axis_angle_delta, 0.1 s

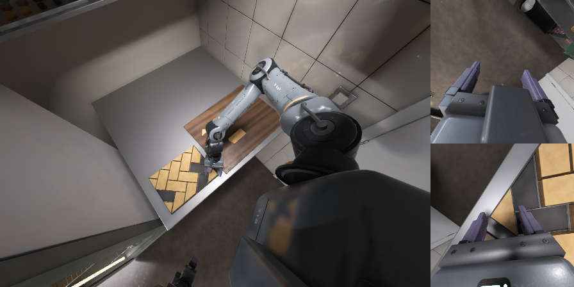R 265 -195 32, -15 41 -90, 94 35 0, 68. L 170 250 37, 0 0 -100, 0 -100 0, 94. Base. Head -64 67. Camera 185 -52 842, 17 -35 -92, -90 -43 0

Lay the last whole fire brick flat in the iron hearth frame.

right position: 0.0 0.0 0.0; rotation: 0.16 0.96 -0.23 0.1
left position: 0.0 0.0 0.0
base: 0.0 0.0 0.0
head: 0.1 0.0
